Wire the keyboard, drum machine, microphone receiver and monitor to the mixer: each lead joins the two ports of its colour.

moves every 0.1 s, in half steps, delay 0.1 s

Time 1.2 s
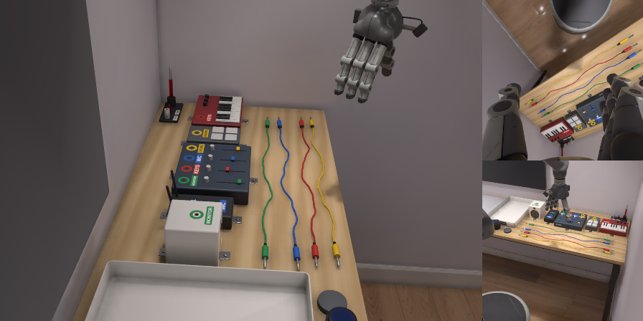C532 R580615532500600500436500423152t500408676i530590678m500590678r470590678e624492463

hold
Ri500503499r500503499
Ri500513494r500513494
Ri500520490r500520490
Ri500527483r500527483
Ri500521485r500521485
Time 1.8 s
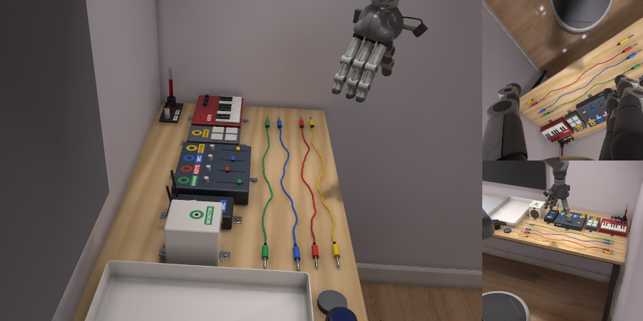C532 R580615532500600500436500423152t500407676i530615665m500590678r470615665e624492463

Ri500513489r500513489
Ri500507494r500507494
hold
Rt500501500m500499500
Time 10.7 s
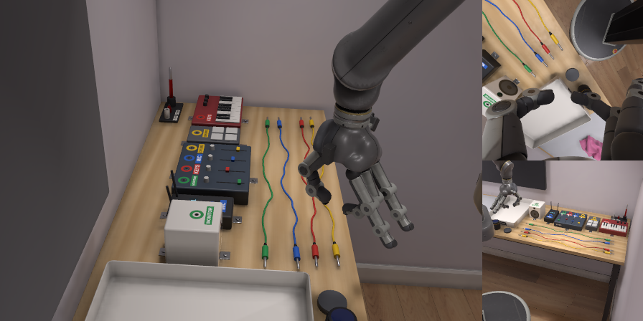C532 R549638445500600500569500427027t500474658i530622659m500524660r470622659e608493419

R501500503 B503500427
B503500424
B503500423
B503500424
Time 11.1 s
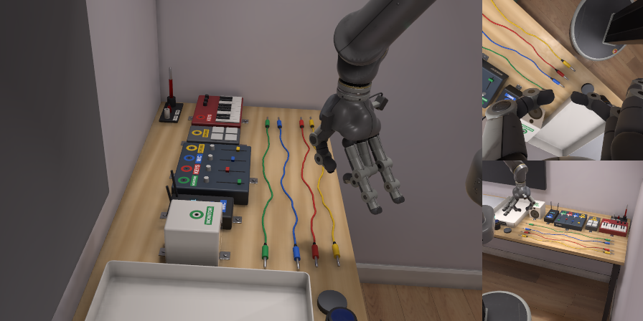C532 R555638468500600500552500415027t500474658i530622659m500524660r470622659e608493432

B503500427
B502500431
B502500436
B502500443
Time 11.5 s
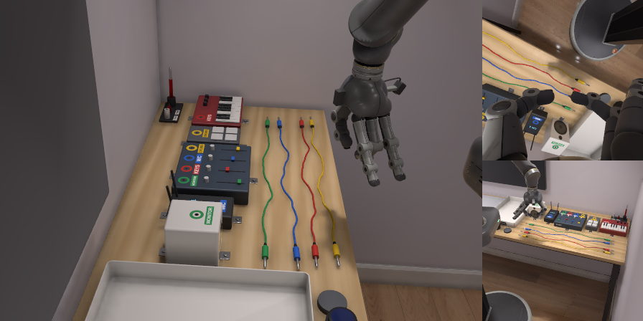C532 R569638492500600500530500405027t500474658i530622659m500524660r470622659e611493443

R498498499 B502500450
B502500460
B502500470
B501500481
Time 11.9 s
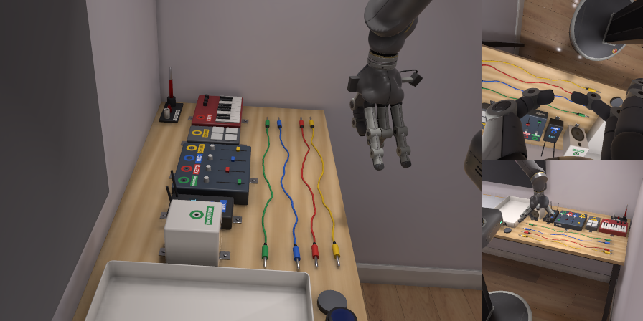C532 R576638502500600500520500402027t500474658i530622659m500524660r470622659e614493450

B500500491
R499500497 B504500498
B513500501
B523500501
